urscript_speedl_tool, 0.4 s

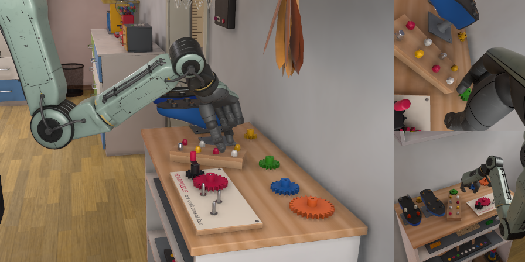R 75 414 1167, 28 95 -11, 37 0 93, 25, tips 20 25 149, 20 87 150, 8 52 89, -14 48 79. Base. Camera 508, 0 32 95, 100 -1 0

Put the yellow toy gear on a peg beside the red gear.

speedl(in_tool([-0.030, 0.224, -0.017, -0.14, 0.05, -0.50]), a=5)
rq_move(200)
set_thumb([0.000, 0.000, 0.000])
set_index([0.000, 0.000, 0.000])
set_middle([0.000, 0.000, 0.000])
set_ring([0.000, 0.000, 0.000])
set_base([0.000, 0.000, 0.000])
